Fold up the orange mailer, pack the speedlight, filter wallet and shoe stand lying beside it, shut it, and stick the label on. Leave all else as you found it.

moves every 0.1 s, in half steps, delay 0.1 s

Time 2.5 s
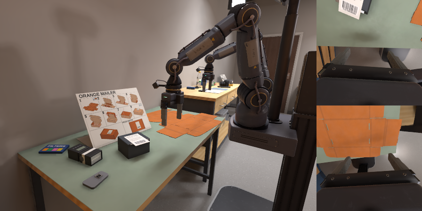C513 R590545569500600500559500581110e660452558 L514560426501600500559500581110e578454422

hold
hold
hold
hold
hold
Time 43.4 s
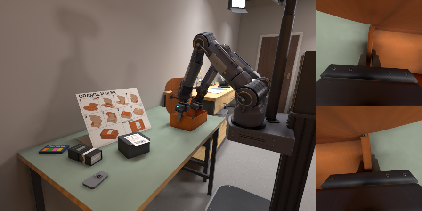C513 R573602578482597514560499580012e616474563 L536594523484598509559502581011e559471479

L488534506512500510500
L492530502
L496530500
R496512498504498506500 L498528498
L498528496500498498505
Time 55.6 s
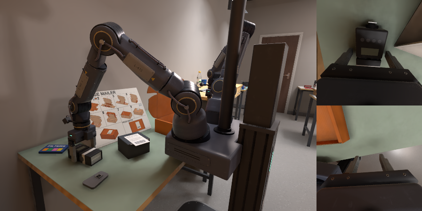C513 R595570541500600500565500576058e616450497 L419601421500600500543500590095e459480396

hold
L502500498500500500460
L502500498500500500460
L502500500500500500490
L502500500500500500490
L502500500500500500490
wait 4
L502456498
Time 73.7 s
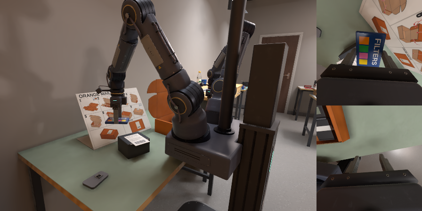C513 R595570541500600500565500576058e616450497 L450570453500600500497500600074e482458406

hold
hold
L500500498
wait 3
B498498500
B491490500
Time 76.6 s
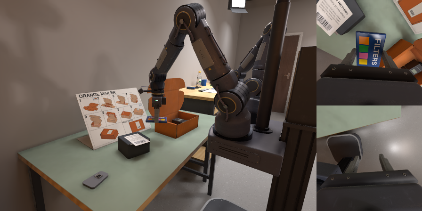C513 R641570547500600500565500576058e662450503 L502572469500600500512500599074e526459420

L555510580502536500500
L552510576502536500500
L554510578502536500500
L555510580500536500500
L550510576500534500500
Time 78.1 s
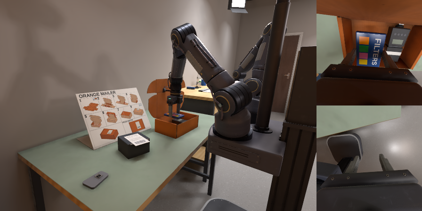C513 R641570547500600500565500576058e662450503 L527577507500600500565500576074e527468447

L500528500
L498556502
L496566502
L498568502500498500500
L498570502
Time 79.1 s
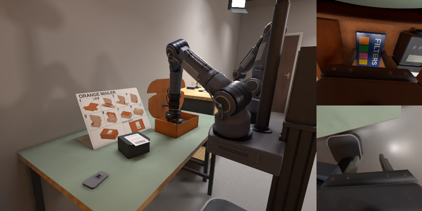C513 R641570547500600500565500576058e662450503 L526603509500600500564500577074e523482460

hold
hold
L500498498
hold
hold
hold
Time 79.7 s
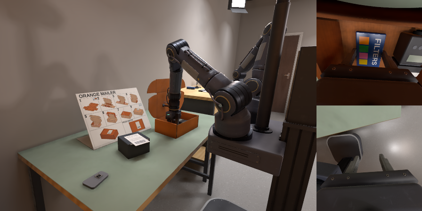C513 R641570547500600500565500576058e662450503 L526603509500600500564500577074e523483460

L500500498500500500514
hold
hold
hold
hold
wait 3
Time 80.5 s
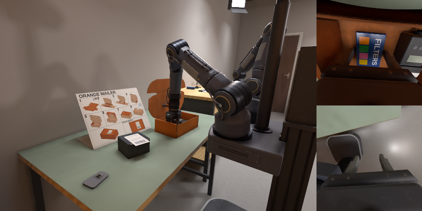C513 R641571547500600500565500576058e662450503 L526603509500600500564500577088e523483460

L502482498
L504442498
L504408496
L504398494
L498406486500504500492
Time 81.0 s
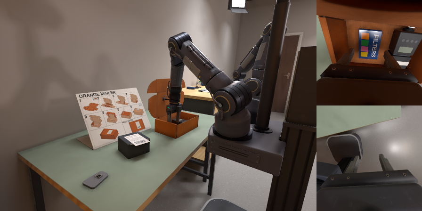C513 R641570547500600500565500576058e662450503 L526586509500600500564500577088e525473452

L480426460500512500500
L460450434500518500500
L449476420500522500500
L445494414500526500500
L443504412500528500500
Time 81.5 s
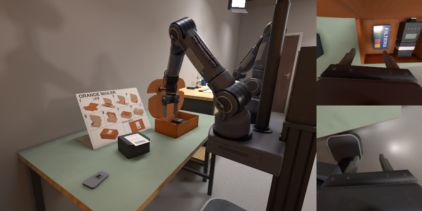C513 R641570547500600500565500576058e662450503 L516575492500600501577500564080e523465433

L443508412498528500500
L445508414498528500500e480500434
L445508416500526500500
L443508414500526500500
L445506414500526500500
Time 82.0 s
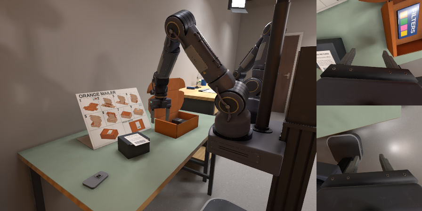C513 R641570547500600500565500576058e662450503 L500577468500600500591500542080e519464414

L445504416500528500500
L445502416500528502500
L443502414498528502500
L445500414498528500500
L445500414500528500500
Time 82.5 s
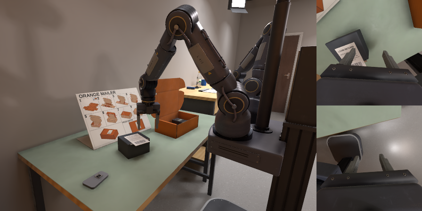C513 R641570547500600500565500576058e662450503 L485578445501600500599500516080e519465400

L445498416500526502500
L443498414500528502500
L445498416500528500500
L445500414498526500500
L445500416498524502500
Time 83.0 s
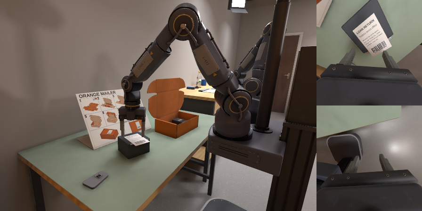C513 R641570547500600500565500576058e662450503 L468578419500600500599500488080e519468390

L443500414500526502500
L443500414500526500500
L445502414500526500500
L445502414500524502500e486534464
L443502414500524502500e484538464
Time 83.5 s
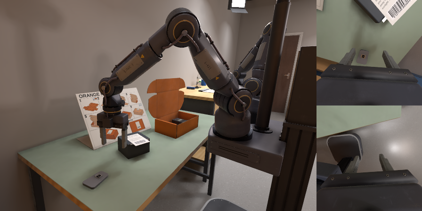C513 R641570547500600500565500576058e662450503 L454579398500600500594500467080e516475380

L452500424498522500500e484536472
L464500442498518500500
L478500466500510502500
L492498486
L500498496
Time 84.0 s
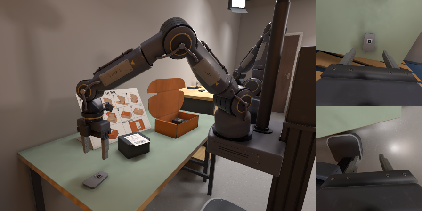C513 R641570547500600500565500576058e662450503 L445579385500600500589500455080e513481375

hold
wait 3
R504500500 L504498502
hold
hold
hold
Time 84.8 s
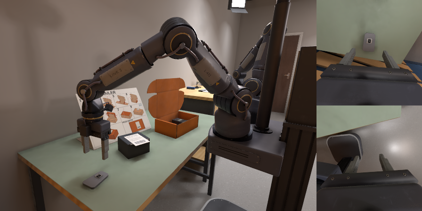C513 R641570547500600500565500576058e662450503 L445579385500600500589500455080e513481376

L504526500500504500500
L504554498
L502566498500504500500
L502564498
L502562500
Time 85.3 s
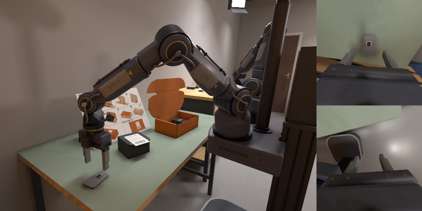C513 R641570547500600500565500576058e662450503 L446593385500600500588500452080e509488375

L502560500
L502546500
L502530500
L502514500
hold
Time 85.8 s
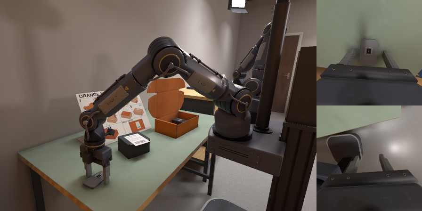C513 R641570547500600500565500576058e662450503 L446604385500600500588500452080e505495374

hold
L502496500500500500460
L502496500500500500460
L502498500500500500460
L502498500500500500460
L502498500500500500460
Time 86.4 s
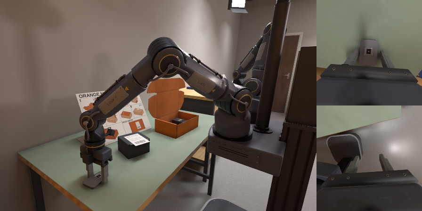C513 R641570547500600500565500576058e662450503 L446604385500600500588500452053e505495374

L500498500500500500490
L502498500500500500490
L502498500500500500490
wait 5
R478500512500488510500 L502452500
R454500522498476520500 L504410502
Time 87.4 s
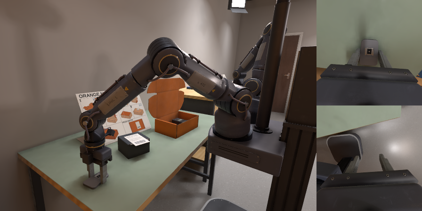C513 R641570547499600500564501577058e661450504 L446603385501600500588499452052e506492375

R446500526498474522500 L512400514500496500500
R444498526498472524500 L522410532500490500500
R446498526498472524500 L538440556500482500500
R444498524498472524500 L552462578500476500500
R446498522500474524500 L559482584500474500500
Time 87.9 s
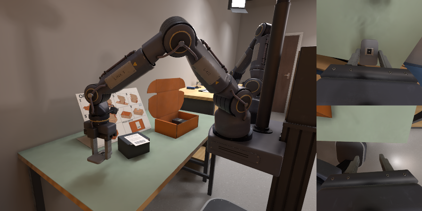C513 R625570554479598495541514590058e652451514 L452581394500600500592500462052e515476380

R444496524500472526500 L561488588502472500500
R446496522498472524500 L561494586502472498500
R446498522498472524500 L561496588500472498500
R446498522498474524500 L561496588500472500500e508482530
R448496522498474524500 L561494586500472500500
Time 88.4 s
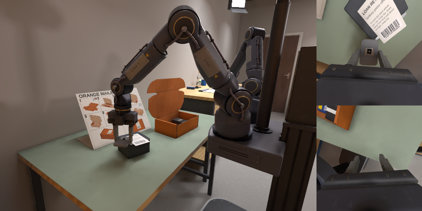C513 R609570561460590485512522597058e643454526 L468579418500600500599500487052e519468390

R448494520500472524500 L561492586502472500500
R446496520500472524500 L561492586502472500500
R448496520498474524500 L559490584500472498500
R448496520498474524500 L559488586500472498500
R448496522498474524500 L561488586500472500500
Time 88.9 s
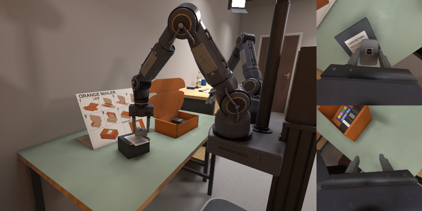C513 R594569567447579471481522596058e636462538 L484577443500600500599500514052e520464400

R450496520498474524500 L559488582502472500500
R450494520498474524500 L561492584502470498500
R448494520498472524500 L561494588500470498500
R450496520500474522500 L559498586500472500500
R450494518500474524500 L559500586502472500500
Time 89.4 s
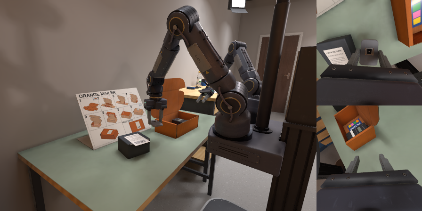C513 R578568573440565453450516585058e630473550 L502575469500600499590500543052e521463415

R450494518498474524500e468552540 L561500586502472500500e496510564
R450496520498474522500 L559502584500472500500
R448496520498472524500 L559504586500472500500
R452494518498474524500 L561504586502472500500
R464494514500480518500 L561504586502474500500
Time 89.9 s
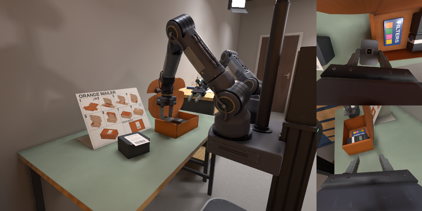C513 R565567579442551437429505570058e622489560 L516576491500600499577501563052e523466435

R478496508500488510500 L554504578502476500500
L542504560502480500500
R496498498500500502500 L528502540502486500500
L514500520
L504498504500498498500
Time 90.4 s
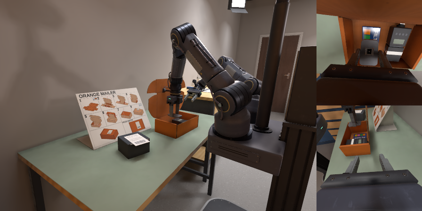C513 R561567581443547433424500564058e621493562 L528577508499600500565500576052e527468448

R502498498500500500500
hold
hold
R500498496
L498498496
L498500494
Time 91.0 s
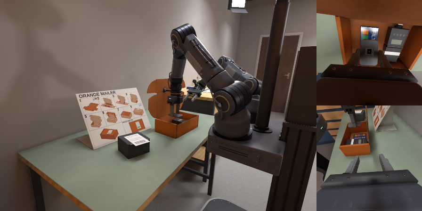C513 R561567581443547433424500565058e621493562 L528577508500600500564500577052e527469448

R500498498
hold
hold
L498536500
L496576500
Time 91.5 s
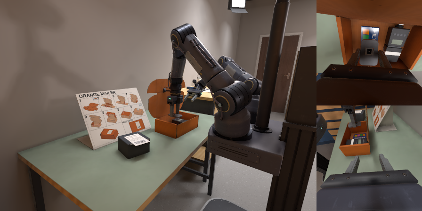C513 R561566581443547433424500565058e621493562 L527583508500600500564500577052e526470449

L494592500
L496582502
L498558500
L500530498e492522514
L500512496e494512504
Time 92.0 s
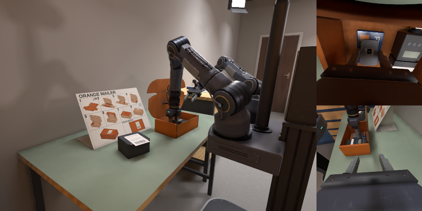C513 R561567581443547433424500565058e621493562 L526599509500600500564500577052e523480459

Le496504502
L500498498
hold
hold
hold
L500498498500500500514
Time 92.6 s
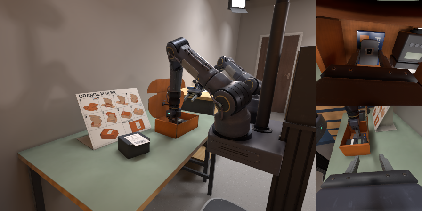C513 R561567581443547433424500565058e621493562 L526600509500600500564500577052e523481459

hold
hold
hold
hold
hold
R482500498498500502500 L502476496
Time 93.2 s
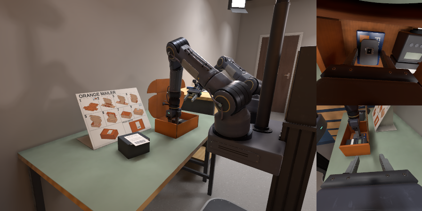C513 R561567581443547433424500565058e621493562 L526600509500600500564500577066e523481459

R448504498494500506500 L506436494
R424508498488500510500 L508410492
R418510503486500512500 L512404488
R438508502488500512500 L526420476500500500500
R472502500494500506500 L550454456
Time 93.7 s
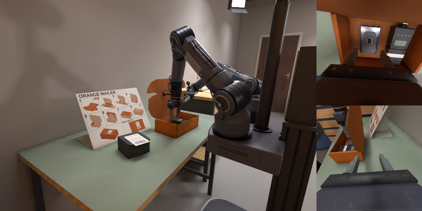C513 R544569582440535428423500564058e613507565 L530579506500600500564500577066e528468447

L564488446
L558518448e516488492
L540528464e506502506
L520524482
R488498482 L504518494
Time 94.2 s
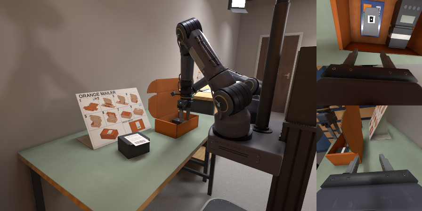C513 R543569582440534428423500564058e612509566 L542582495500600500564500577066e532464445

R470498452 L500516498
R480498434 L500510498
R522498436e512446484
R542498438
R534498432
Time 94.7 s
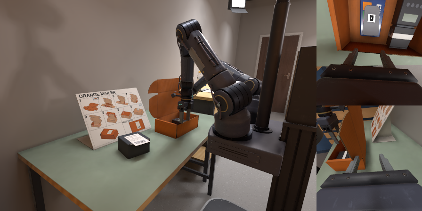C513 R544569567439535428424500565058e614497562 L542583496500600500564500577066e532464446

R512498424
R486496422
R472496426
R466498440
R464498452500500500460
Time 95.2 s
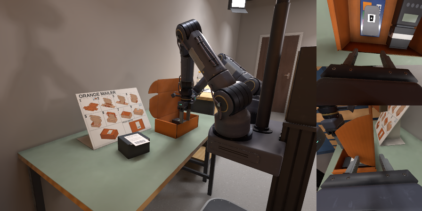C513 R541569548440534428423500564058e614489558 L542583496500600500564500577066e532465446

R464498464500500500460e476496490
R470498478500500500460
R482500494
R488500504500502500460
R486498506500502500490
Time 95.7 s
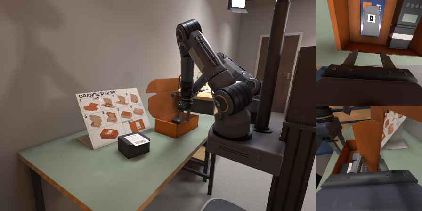C513 R534569544440534428423500564027e610489556 L542583496500600500564500577066e532464446

R486498508500500500490
R490498506500500500482
R492498504
hold
R498500500
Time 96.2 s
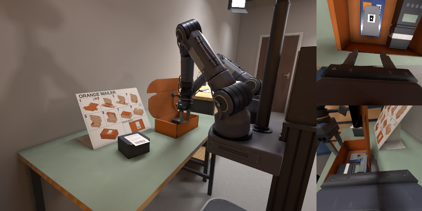C513 R532569546440534427423500564008e608490557 L542583496500600500564500577066e532464446

hold
hold
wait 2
L478476486506510496492
L456448478514520492500
L448448474518526490500
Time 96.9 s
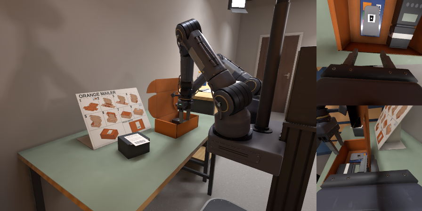C513 R531569546440534427423500563008e608491557 L539580494502600503568497573066e529462437

L450464472520530492500
L452478474520530494500
L456488474520528496500
L454490474520528496500
L456490474520528494500
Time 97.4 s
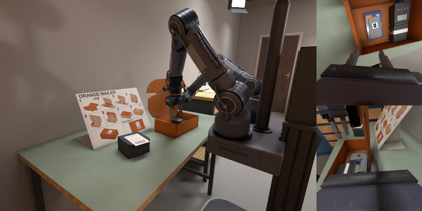C513 R531569546440534427423500563008e609491557 L525572487511597520584480550058e521463416

L454488474520528494500
L454490472520530496500
L458490474520530496500
L458490474520530496500
L456490478522528496500
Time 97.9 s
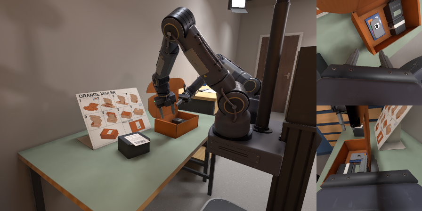C513 R531569546440534427423500563008e609491557 L513569480524591533593469520058e514469399

L458492484522526498500
L460494492524526500500
L460496498526524502500
L462498504528522502500
L462498508528522504500
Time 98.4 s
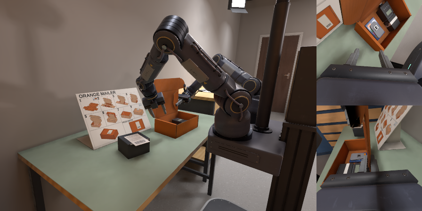C513 R531569546440534427423500563008e609491557 L500568478535581548594468486058e507481388

L464498508528520504500e470562472
L464498510528520504500
L464498510528520504500
L464498510530520504500
L464496510530520504500
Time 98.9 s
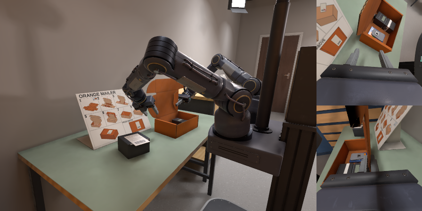C513 R531569546440534427423500563008e609491557 L489567481543567560589478460058e499499382

L464496510528520504500
L466496512528520504500
L466498514530520502500
L464500522530518500500
L464504536530516498500
